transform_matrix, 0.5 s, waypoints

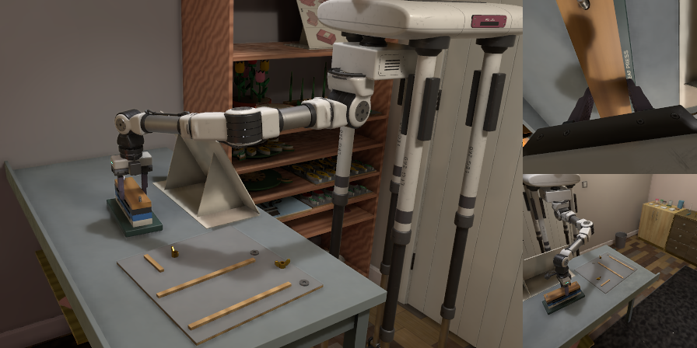R 815 -255 87, 0 -4 -100, -100 0 0, 56. Base. Camera 1135 1133 677, -45 -82 -35, -88 47 3
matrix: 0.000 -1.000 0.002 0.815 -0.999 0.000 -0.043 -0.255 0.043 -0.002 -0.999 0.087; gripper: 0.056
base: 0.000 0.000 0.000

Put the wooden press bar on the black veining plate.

matrix: 0.000 -1.000 0.002 0.815 -0.999 -0.001 -0.043 -0.255 0.043 -0.002 -0.999 0.087; gripper: 0.071
